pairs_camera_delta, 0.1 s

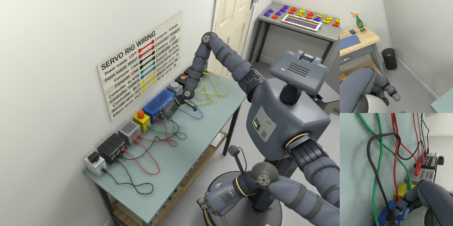R -49 15 1532, -61 21 76, -43 72 -55, 3, tips 18 35 124, 16 60 125, 6 45 62, -10 43 55, -22 42 51. L 111 277 824, -33 35 88, 76 -45 47, 9, tips 16 -30 124, 15 -64 125, 6 -43 74, -10 -40 66, -22 -39 59. Base. Camera 1172, 0 -68 -73

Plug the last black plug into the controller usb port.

R: position x=-10 y=-5 z=+5 rotation rx=+0.2 ry=-1.4 rz=-1.5 grip=-3 thumb thumb_x=+0 thumb_y=+30 thumb_z=-13 index index_x=+6 index_y=-30 index_z=-14 middle middle_x=+0 middle_y=+0 middle_z=+0 ring ring_x=+0 ring_y=-1 ring_z=+0 little little_x=+0 little_y=-1 little_z=+0 | L: position x=-2 y=-1 z=+1 rotation rx=-0.1 ry=+0.1 rz=-0.1 thumb thumb_x=+0 thumb_y=+0 thumb_z=+0 index index_x=+0 index_y=+0 index_z=+0 middle middle_x=+0 middle_y=+0 middle_z=+0 ring ring_x=+0 ring_y=+0 ring_z=+0 little little_x=+0 little_y=+0 little_z=+0 | base forward=+0 left=+0 turn_left=+0.0
